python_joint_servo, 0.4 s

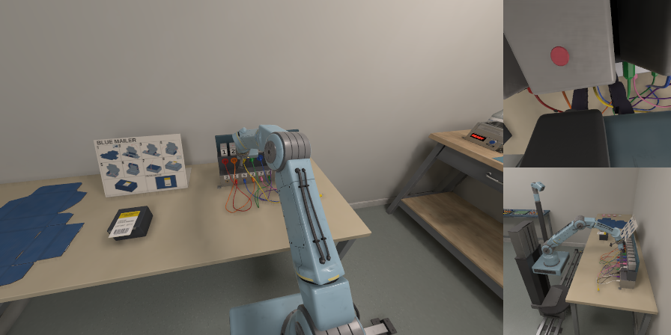R joints -1 46 14 72 -34 44 12, 759 95 153, 44 0 -90, 0 -100 -1, 26. Torso joints 471. Base. Camera 25 170 672, 78 -14 -61, -17 -99 0
arm.servo_j([-0.025, 0.802, 0.238, 1.260, -0.585, 0.775, 0.206])
arm.gripper.move(0.026)
torso.move(0.471)
base.move(0.000, 0.000, 0.000)

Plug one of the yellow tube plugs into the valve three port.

arm.servo_j([0.013, 0.712, 0.233, 1.358, -0.602, 0.790, 0.299])
